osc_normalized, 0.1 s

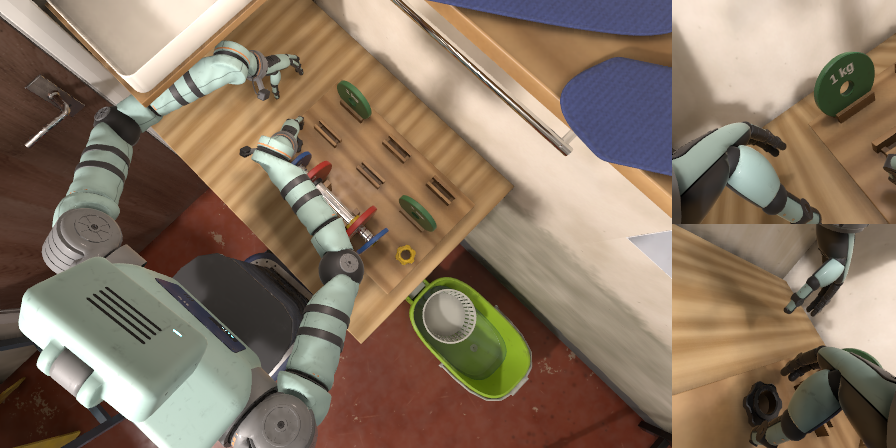R 506 188 47, 0 0 -100, 92 38 -1, 66, tips 13 1 105, 18 78 105, 3 82 105. L 606 283 91, 0 -20 -98, -100 -1 0, 74, tips 13 4 105, 17 -82 106, 3 -83 105. Base. Camera 313 -148 1067, 10 10 -99, 65 -76 -1

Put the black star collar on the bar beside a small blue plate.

[0.004, 0.000, -0.041, 0.003, -0.003, -0.001, -0.15, 0.000, 0.025, -0.001, 0.000, -0.029, -0.001, 0.000, -0.028, 0.000, 0.000, 0.000, 0.000, 0.000, 0.000, 0.000, -0.85, 0.000, 0.000, 0.000, 0.000, 0.000, 0.000, 0.000, 0.000, 0.000, 0.000, 0.000, 0.000]
